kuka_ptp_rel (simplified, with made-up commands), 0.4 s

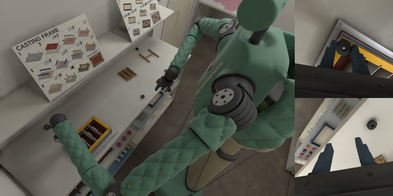R joints 32 63 -86 139 18 -81 -45, 386 -254 932, 28 -8 -96, 76 63 17, 45. L joints 41 41 -55 85 56 -84 -146, 801 326 900, 0 -1 -100, 1 -100 1, 29. Torso joints 942. Base. Camera 307 741 2027, 10 -62 -78, -95 -29 12

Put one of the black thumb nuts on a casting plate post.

R: PTP_REL {A1 -0.03, A2 0.01, A3 -0.02, A4 0.03, A5 -0.07, A6 -0.01, A7 0.03}
L: PTP_REL {A1 -0.05, A2 0.07, A3 0.03, A4 0.08, A5 0.07, A6 0.10, A7 -0.22}
L: GRIP(44.0)
